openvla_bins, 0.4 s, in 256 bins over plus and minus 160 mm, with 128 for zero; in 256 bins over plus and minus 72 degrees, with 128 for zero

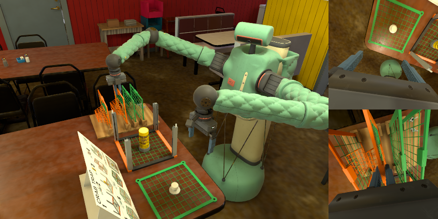R -289 -106 1481, 3 84 54, 91 -25 34, 13. L 148 132 961, 0 85 53, -55 -44 71, 110. Camera 903, 0 -85 -53

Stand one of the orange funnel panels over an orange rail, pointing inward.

138 65 80 128 128 128 0 128 128 128 128 128 128 255
